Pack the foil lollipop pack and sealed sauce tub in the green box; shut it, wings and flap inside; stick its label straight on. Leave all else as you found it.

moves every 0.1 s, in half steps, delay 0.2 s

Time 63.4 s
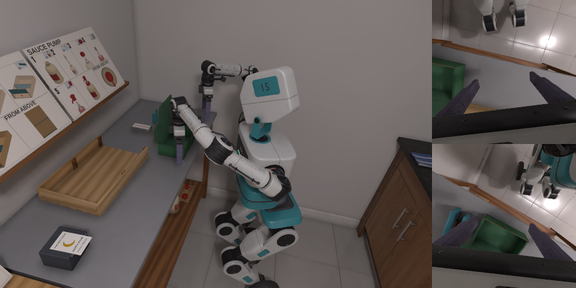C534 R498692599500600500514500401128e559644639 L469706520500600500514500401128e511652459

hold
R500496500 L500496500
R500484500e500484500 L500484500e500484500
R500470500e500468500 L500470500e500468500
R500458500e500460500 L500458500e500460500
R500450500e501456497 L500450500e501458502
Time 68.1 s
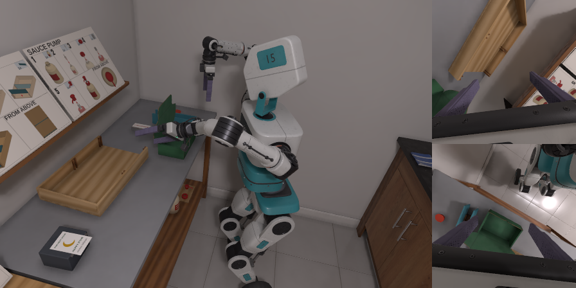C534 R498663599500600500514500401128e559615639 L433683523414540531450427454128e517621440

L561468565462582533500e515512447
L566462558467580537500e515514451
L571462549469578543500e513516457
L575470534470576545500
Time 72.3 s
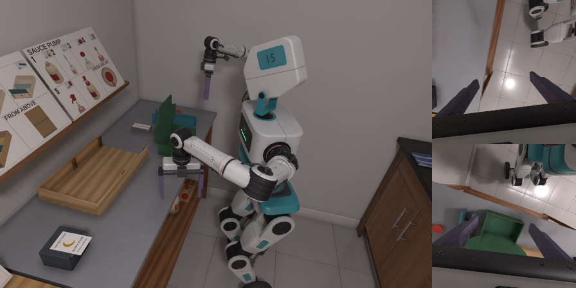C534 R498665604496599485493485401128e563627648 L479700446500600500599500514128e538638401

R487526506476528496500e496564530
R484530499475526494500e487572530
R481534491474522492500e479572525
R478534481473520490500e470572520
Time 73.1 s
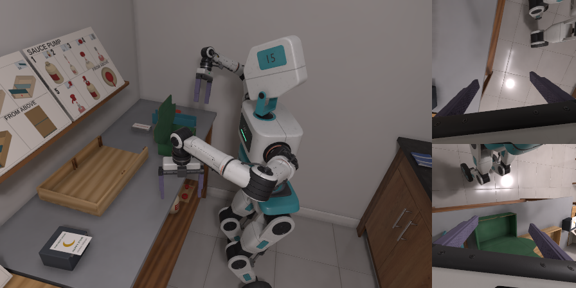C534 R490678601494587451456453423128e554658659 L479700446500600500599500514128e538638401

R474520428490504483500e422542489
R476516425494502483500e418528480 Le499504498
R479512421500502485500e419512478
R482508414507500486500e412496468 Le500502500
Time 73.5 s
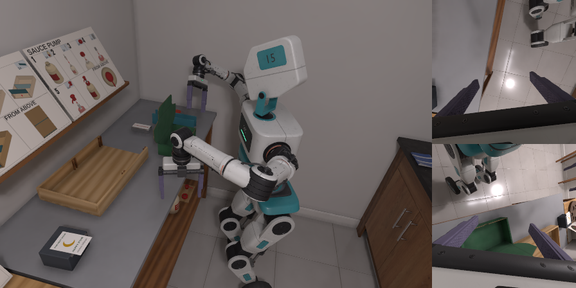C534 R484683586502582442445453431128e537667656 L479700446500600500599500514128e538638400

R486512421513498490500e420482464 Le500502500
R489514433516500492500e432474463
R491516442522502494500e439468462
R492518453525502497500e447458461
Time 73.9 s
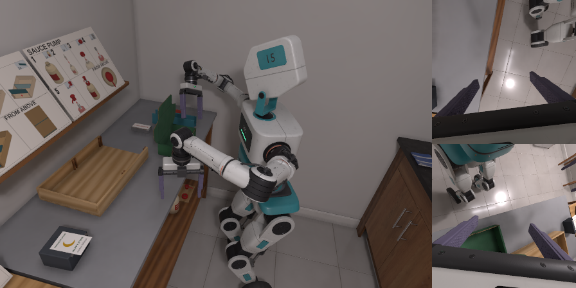C534 R481686569511585449441464428128e519664648 L479700446500600500599500514128e538638400

R491520462526502499500e456454461
R489520472525502502500e465452463
R490518483526504504500e473452464
R489514490525506506500e480450467
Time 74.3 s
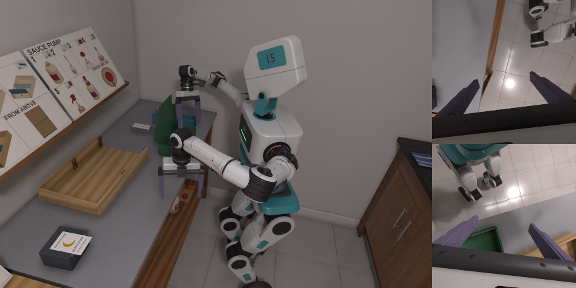C534 R479690559512593466440480423128e508654639 L479700446500600500599500514128e538638401

R487512495524506509500e486452469
R487512501523506507500e489458472
R487508506521506508500e493464475
R487504506517506508500e497468479
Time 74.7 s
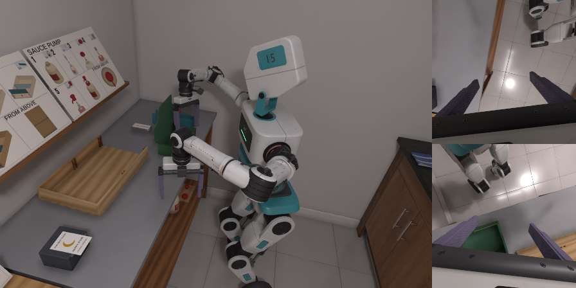C534 R476694557507599485437492423128e504644632 L479700446500600500599500514128e538638400

R490504507514504507500e499472483
R492502506511504506500e500476487
R494500505508504503500e500484491
R497500503503502503500
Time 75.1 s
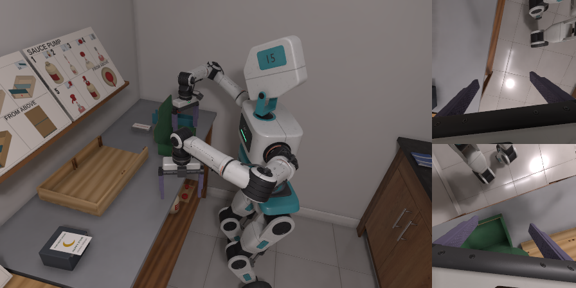C534 R474695558501600497434499425128e504637628 L479700446500600500599500514128e538638400

hold
R500500500
hold
hold
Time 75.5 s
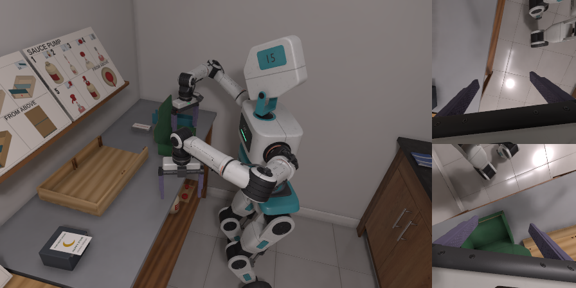C534 R473695559500600500433500426128e504636627 L479700446500600500599500514128e538638400

B500500502
B500500507
B499500515
B498500524
R499500498 B498500532
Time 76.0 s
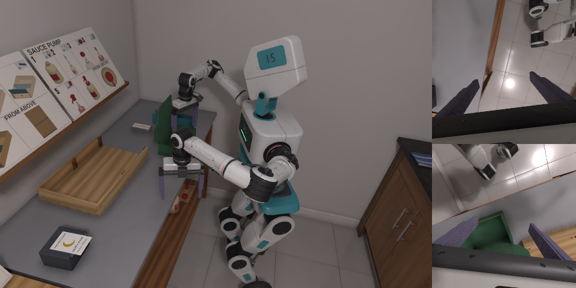C534 R473695557500600500434500425128e502636626 L480700445500600500599500515128e541638400

L501500497 B497500539
B497500546
B496500552
B496500558
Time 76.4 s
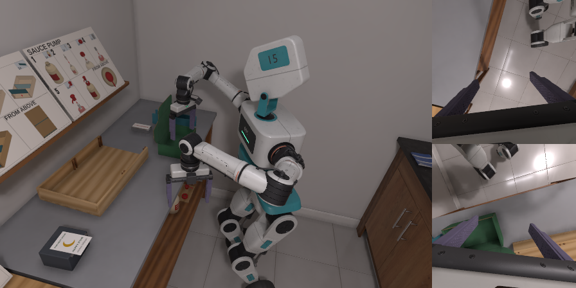C534 R470695546500600500442500418128e491636616 L490700434500600500597500526128e557638396

B496500563
L502500499 B496499568
R501500497 B495499573
L500500500500498500500 B495500576
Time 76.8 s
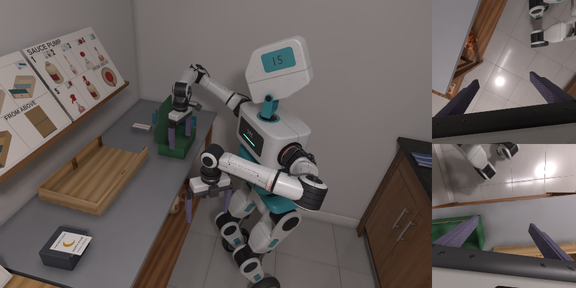C534 R470695526500600500459500409128e477636597 L510700420500600500590500543128e584638395

B495500578
L500500500 B495500579
R498500501500498500500 B494499580
B494499581
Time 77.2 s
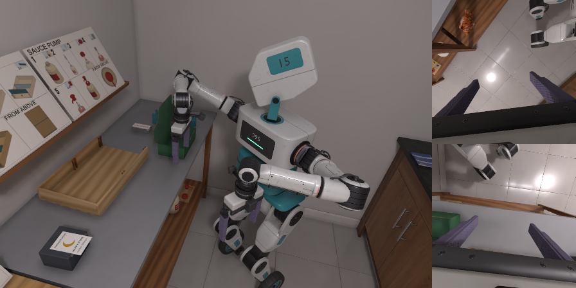C534 R475695500500600500481500402128e464636571 L539700407500600500577500564128e618639400

R501500502500500500500 B495500580
B495500578
B495500575
B495500572
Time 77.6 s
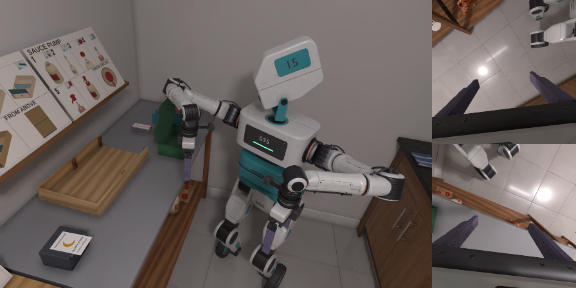C534 R486695476500600500507500400128e459636541 L571700401500600500559500581128e649638414

B495499569
B496499564
B496500558
B497500552
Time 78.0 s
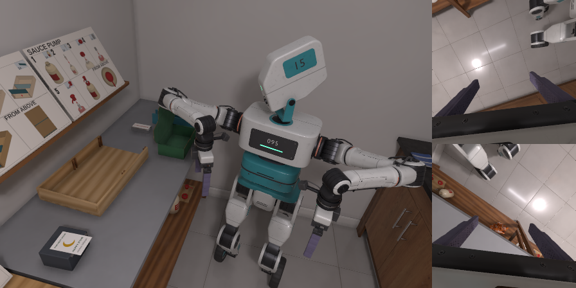C534 R501695457500600500529500404128e459636516 L600700403500600500540500592128e673638432

B497500546
B497500539
R498500501 B498500532
L498500501 B499500524
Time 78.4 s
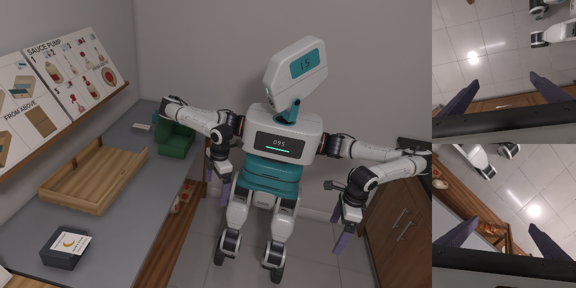C534 R514695446500600500543500410128e463636499 L620700408500600500525500597128e687638447

L497500499 B499500516
R498500501 L497500499500502500500 B499500508
B496500498
B489500485
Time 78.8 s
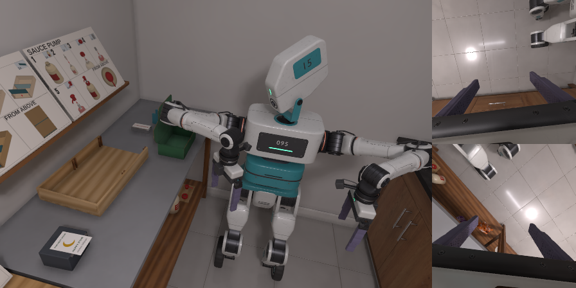C534 R520695442500600500549500413128e465636493 L628700411500600500519500598128e691638453

B478501471
R497498503500502500500 L497498503 B467501458
R498498505 B458502446
L498498501 B451503437
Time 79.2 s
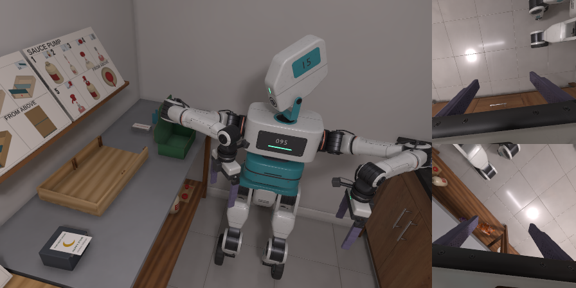C534 R516695453500600500543500410128e464636512 L622700415500600500525500597128e686638453

B447503432
B445503430
B446503430
L500500500 B449504433
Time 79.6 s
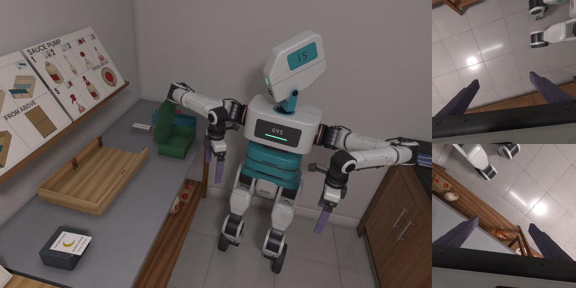C534 R508695490500600500524500403128e470637560 L604700432500600500544500590128e674638457

B454503440
B461502449
B470501461
L501502497 B480501474
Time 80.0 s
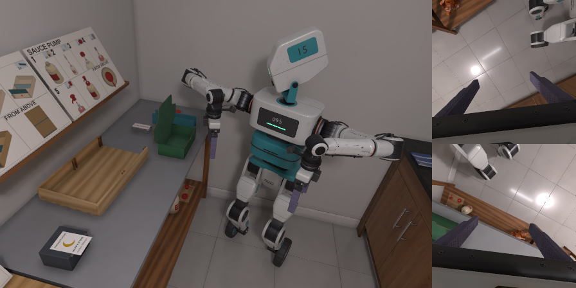C534 R508695528500600500504500400128e483637602 L591700452500600500561500580128e664638462

B492500488
R500500496 L503502497 B503500491
B513500481
R497502499500500500500 L497500499 B522499465
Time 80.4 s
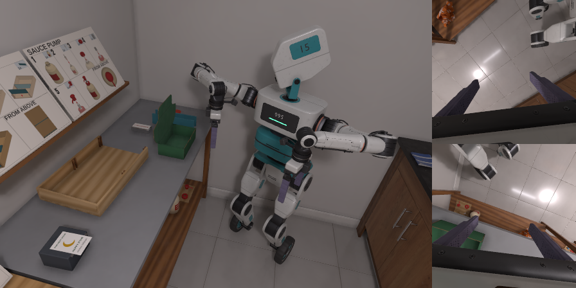C534 R509695541500600500498500400128e487636612 L587700459500600500566500575128e661638462

L494500501 B529498450
B535498440
B539498434
R500500500 B540498433
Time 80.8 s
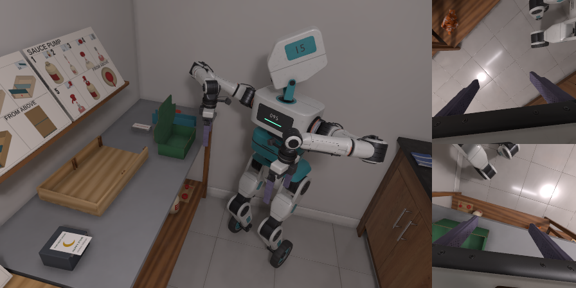C534 R497695546500600500485500401128e484636621 L565700455500600500575500567128e635638448

B538498436
B533498443
B527498453
B519499467
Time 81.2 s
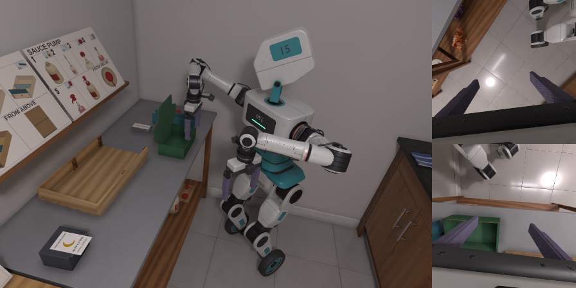C534 R479695558500600500466500406128e482637634 L527700455500600500586500550128e595638435

B509500484
R503498497 L505498497
hold
hold
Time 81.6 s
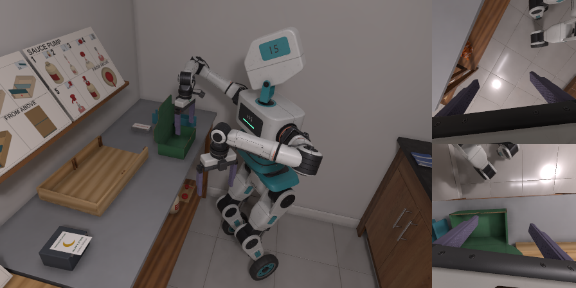C534 R473695564500600500458500409128e482636638 L511700458500600500590500543128e583638432

hold
hold
hold
R487482510501498502460
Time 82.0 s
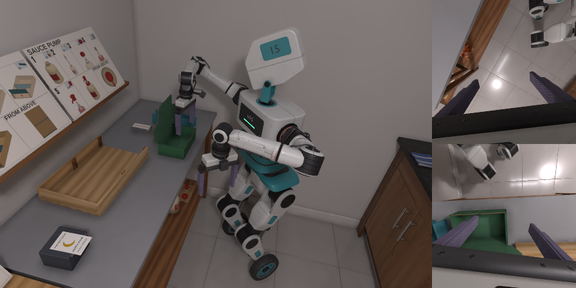C534 R473695563500600500458500409128e482636638 L513700458500600500590500543128e583638432

R469462523502496504460
R451440538503492507460
R437424549504490509461
R428418553504490509500e518476511
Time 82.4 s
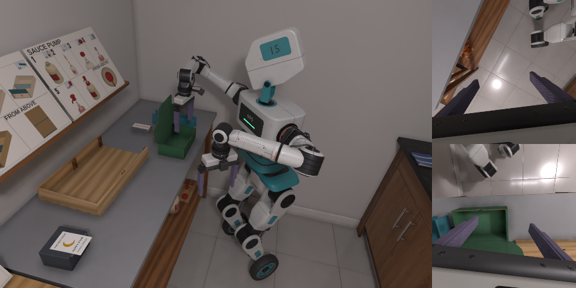C534 R469689567498600501461500408113e483635640 L513700458500600500590500543128e583638432

R424422555504490509500e526462508
R418432557505490511500e527458505
R414446562503490512500e527464505
R410474568503490512500e516486510
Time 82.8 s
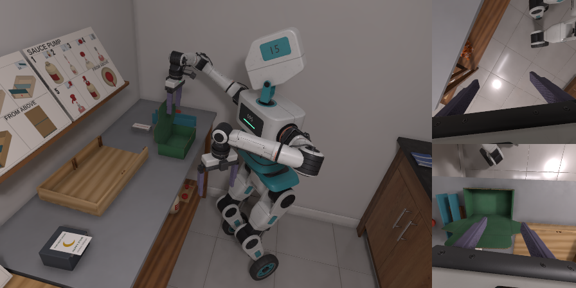C534 R452671579491600503468500405085e488628642 L513700458500600500590500543128e583638432

R410504572504492509500e503510516
R414538572503494507500
R424566570503494507500
R435584565503496507500
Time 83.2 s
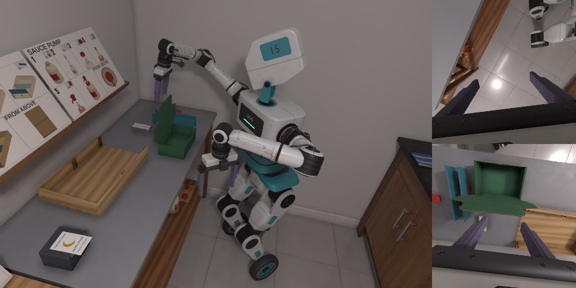C534 R433668594485599504475500403085e489629645 L513700458500600500590500543128e583638432

R442592560501496506500
R447596557
R451598556
R452600553501500502500
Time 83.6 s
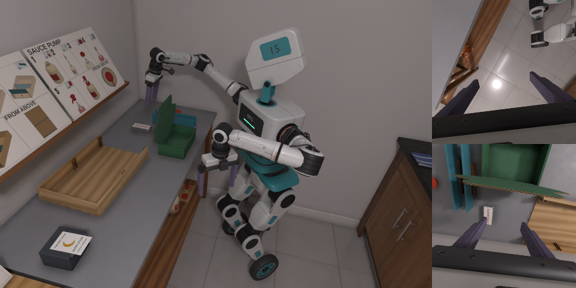C534 R419686608481598504478500402085e488640652 L513700458500600500590500543128e583639432

R454602552502500504500
R455602551
R457600551
R459590545
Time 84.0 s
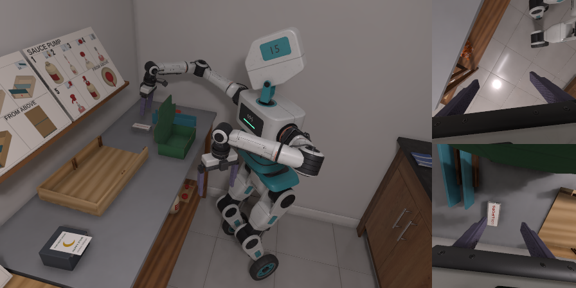C534 R409709620480598505478500402085e486650655 L513700458500600500590500543128e583639432

R465576538
R476552524
R486530513
R494512505501498502500
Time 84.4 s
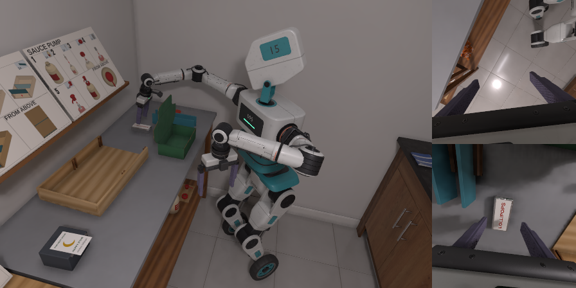C534 R400728630481598505478500402085e484656653 L513700458500600500590500543128e583639432

hold
R500500500
hold
R500502500
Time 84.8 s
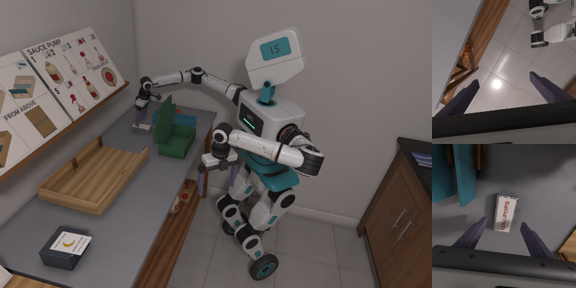C534 R399730631480598505479500402085e483657653 L513700458500600500590500543128e583639432

R500510500
R502522499e499500498
R502536499
R502546499
R503542501
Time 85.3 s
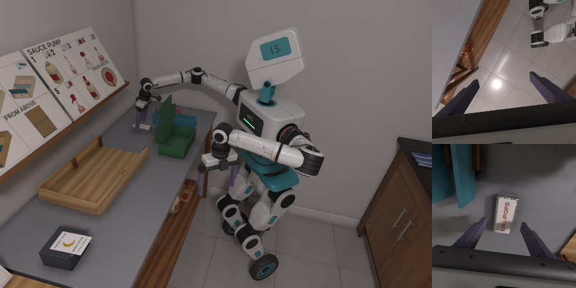C534 R399734631479598505479500402085e483657653 L513700458500600500590500543128e583639432

R503528501
R502512499
hold
hold
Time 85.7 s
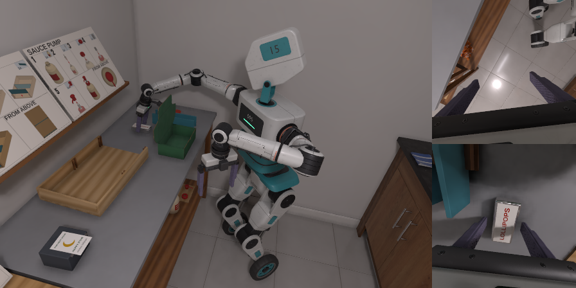C534 R400742631480598505479500402085e483660653 L513700458500600500590500543128e583639432

R500500500500500500463
hold
hold
hold
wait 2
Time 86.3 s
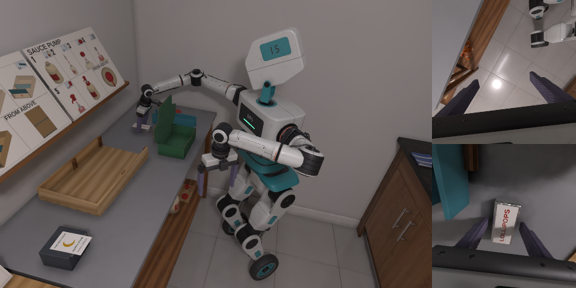C534 R400742631480598505479500402058e483660653 L513700458500600500590500543128e583639432

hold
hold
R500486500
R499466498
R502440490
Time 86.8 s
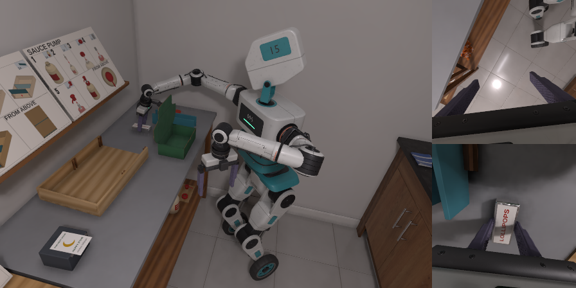C534 R400741631480598505479500402051e483659653 L513700458500600500590500543128e583639432

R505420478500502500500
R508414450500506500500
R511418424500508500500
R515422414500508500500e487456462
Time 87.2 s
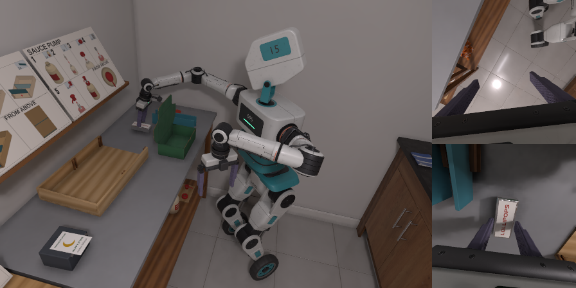C534 R401727627479598505478500403048e483654652 L513700458500600500590500543128e583639432

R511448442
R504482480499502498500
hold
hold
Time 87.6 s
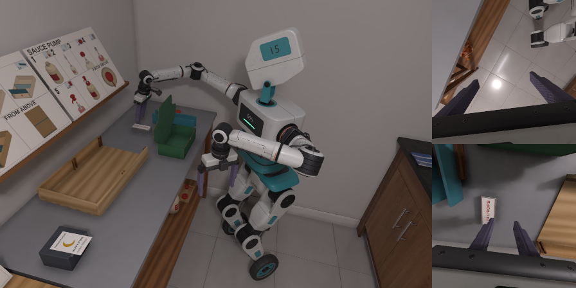C534 R403713612479598506473500404048e482648647 L513700457500600500590500543128e583639432

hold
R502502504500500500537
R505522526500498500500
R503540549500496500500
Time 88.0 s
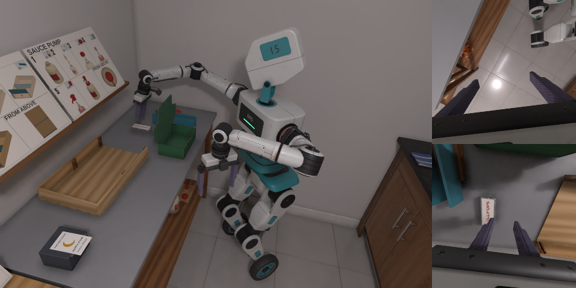C534 R403714613480598505473500404048e482648647 L513700458500600500590500543128e583639432

R485546564500496500500
R468544563500496500500
R482548546500496500500
R506550522500496500500
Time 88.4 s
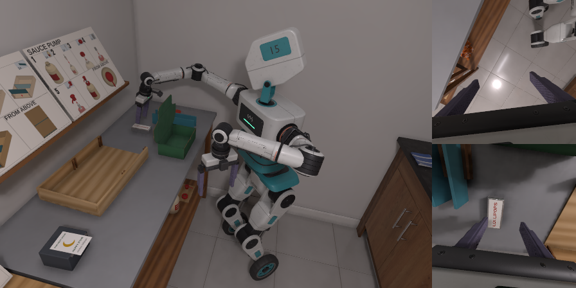C534 R401722624480598505476500403085e483653651 L513700458500600500590500543128e583639432

R510530508
R503510503
hold
hold
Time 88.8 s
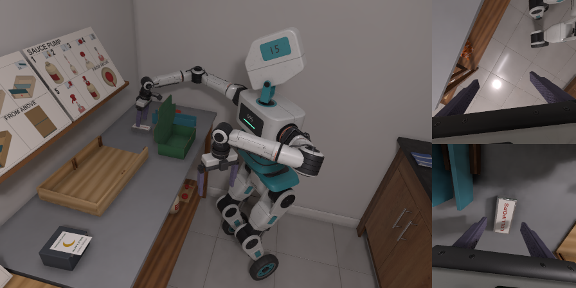C534 R401730629480598504478500403085e484656654 L513700458500600500590500543128e583639432

R500510500
R500522500
R497538499
R496548500
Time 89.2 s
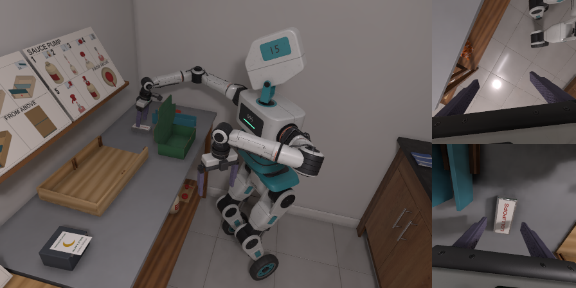C534 R401732629480598504478500403085e484657653 L513700458500600500590500543128e583639432

R496542502
R498528501
R500512500
R500502500
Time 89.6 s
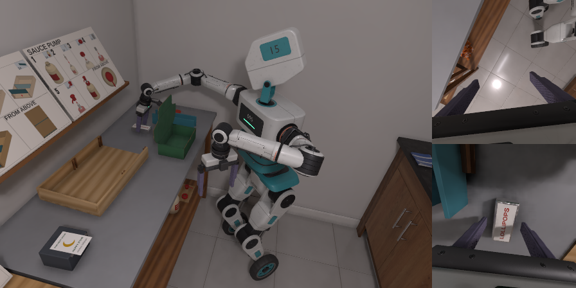C534 R400741629480598504478500403085e482660652 L513700458500600500590500543128e583639432

hold
R500500500501498502462
hold
R500500500500500500500
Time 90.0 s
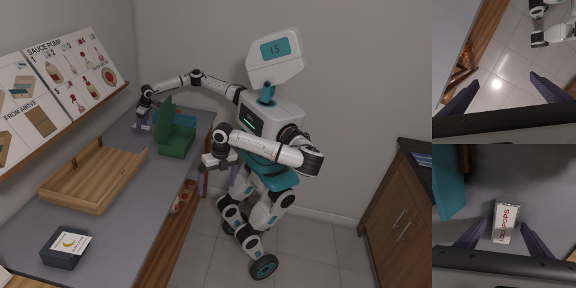C534 R400742629480598504478500402085e483660653 L513700458500600500590500543128e583639432

hold
hold
hold
hold
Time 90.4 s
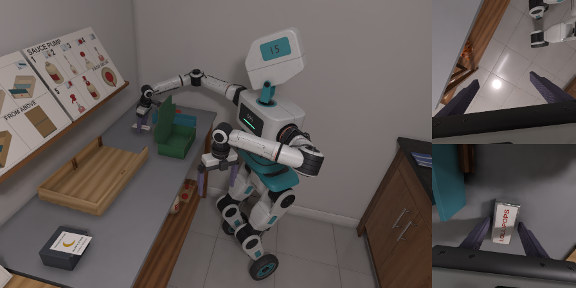C534 R400742629480598504478500402053e483660653 L513700458500600500590500543128e583639432

hold
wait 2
R500484500
R500466500
R500440491e501474497
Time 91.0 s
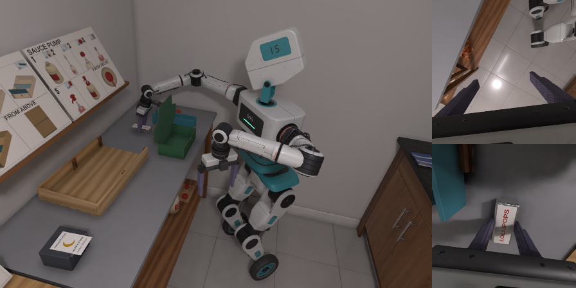C534 R400741629480598505478500402050e483660653 L513700458500600500590500543128e583639432

R503422479500502500500e502466495
R506414451500504500500e497464484
R510416427500504500500e491460471
R513418413502506499500e484460457
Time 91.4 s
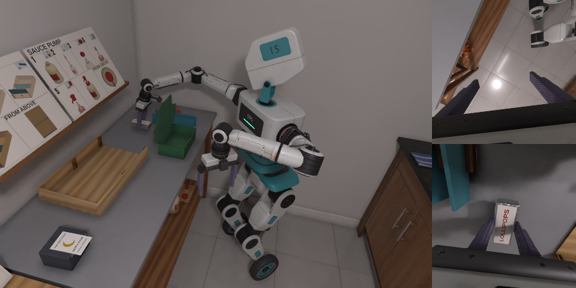C534 R401727625479598504477500403050e483653652 L513700458500600500590500543128e583639432

R515418407501506497500
R516418405499506498500
R516418407498508501500
R519420408500510500500
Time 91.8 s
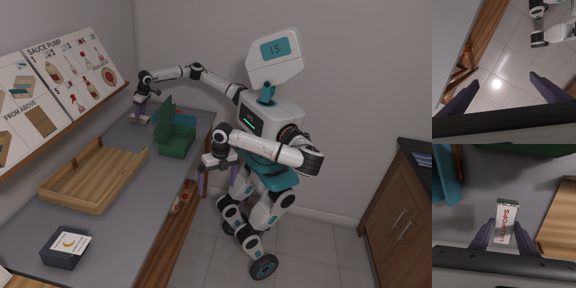C534 R404709606480598506473500404050e480644641 L513700458500600500590500543128e583639432

R522420409500510500500
R525422407500512500500
R533426408500514500500
R545434407500516500500e510460427
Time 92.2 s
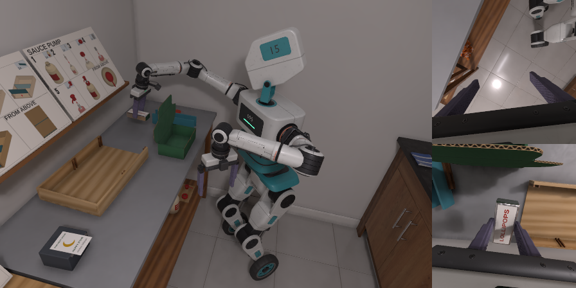C534 R408691585481598507466500406050e478636625 L513700458500600500590500543128e583639432

R556446406500520500500e517460433
R570464413500526500500
R583486418498530501500
R595512428498532501500
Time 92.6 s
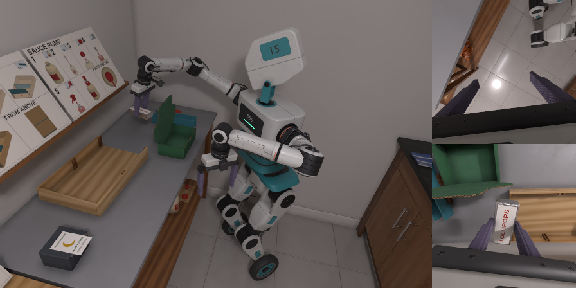C534 R419678564482598510452500412050e481628610 L513700458500600500590500543128e583639432

R600532439500532500500
R600546445499532498500
R599556448499534498500
R596562449499536498500e504498470
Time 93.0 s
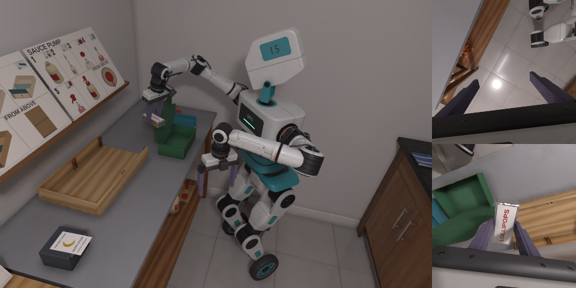C534 R440681549484598515432500426050e483625606 L513700458500600500590500543128e583639432

R592564451499538498500e506498464
R577556458499536498500e505504463
R557544467499530498500e503506468
R529522482497516499500
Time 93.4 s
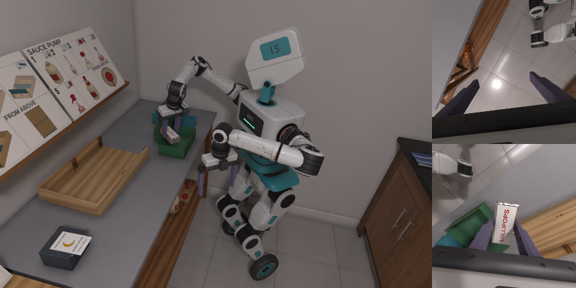C534 R461695538489598518415500448050e484625598 L513700458500600500590500543128e583639432

R508506494
hold
hold
B500500499
